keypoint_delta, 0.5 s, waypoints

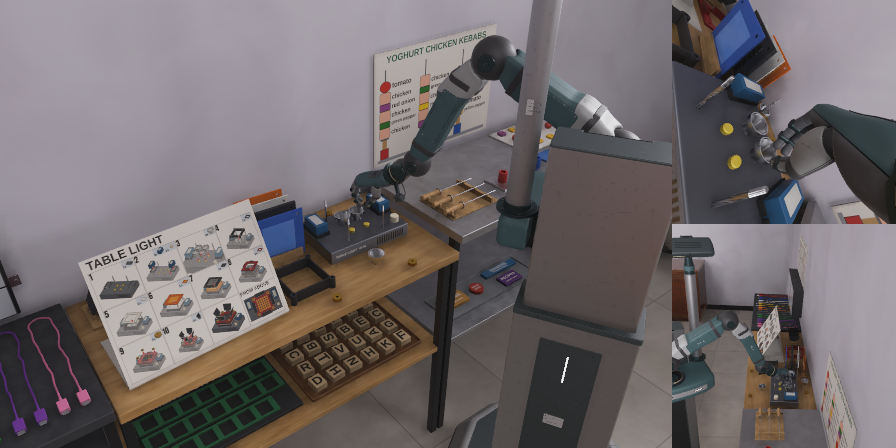R 53 927 1555, -15 94 30, -91 -25 34, 10, tips 14 35 124, 23 59 125, 6 60 125. Base. Camera 1033, -2 54 84, 100 3 0

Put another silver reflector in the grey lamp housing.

R492493507500504492493501497t501498501i501502501m500502501 B500500500
